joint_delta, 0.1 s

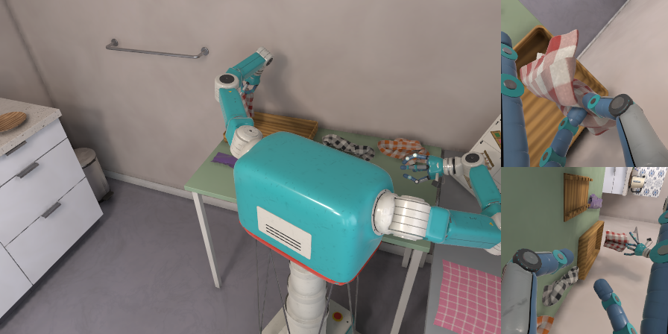R joints 47 48 -40 86 133 -74 -38, 446 -129 166, -27 91 -32, 55 42 72, 32, tips 0 -23 123, 90 0 114, 0 23 123, -96 0 108. L joints 82 78 -78 57 70 -98 -78, 480 685 244, -14 51 -85, -27 80 53, 0, tips 0 7 123, 84 0 118, 0 -6 121, -75 0 122. Torso joints 425. Base. Camera -696 -468 1095, 55 55 -62, 65 -75 -9

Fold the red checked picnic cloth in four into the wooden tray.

Rt500499500i504500496m500500500r500500500 L487499501505501510509500t500469472i501500500m500538459r500500500
